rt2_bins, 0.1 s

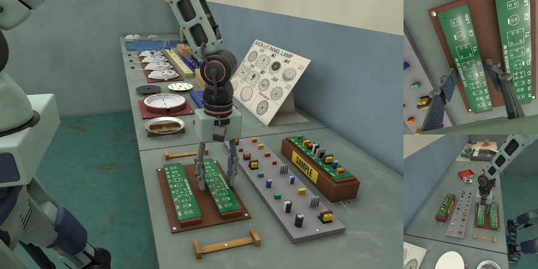R 470 14 32, 0 0 -100, -100 -5 0, 62. Base. Camera 305 -591 467, 18 88 -45, 98 -20 0

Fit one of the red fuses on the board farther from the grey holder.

0 128 128 131 128 128 128 141 128 128 128
